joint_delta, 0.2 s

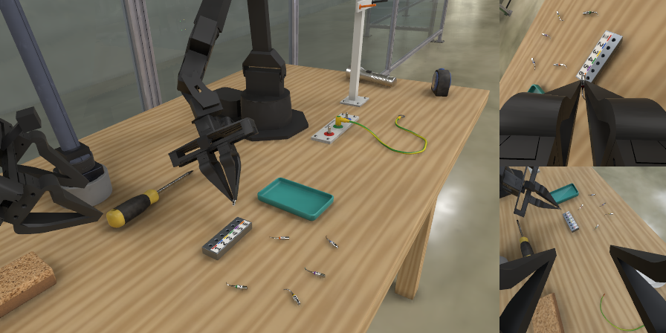R joints 45 -7 117 36 37 131, 309 -120 183, 17 67 -73, 95 -30 -6, 66. L joints 72 9 124 122 -38 61, 281 124 52, 60 -18 -78, -70 -60 -40, 4. Camera 685 -253 408, -60 63 -49, 74 67 -5

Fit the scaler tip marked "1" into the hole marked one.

L500500500442501367497
